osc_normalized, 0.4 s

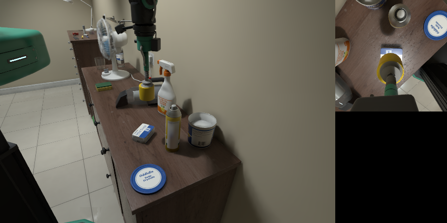R 276 421 236, 0 1 -100, 1 -100 -1, 0. Camera 525 -135 497, -25 82 -52, 95 30 2

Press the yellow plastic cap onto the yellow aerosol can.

[0.466, -0.130, 0.295, 0.000, 0.000, 0.000, 1.00]
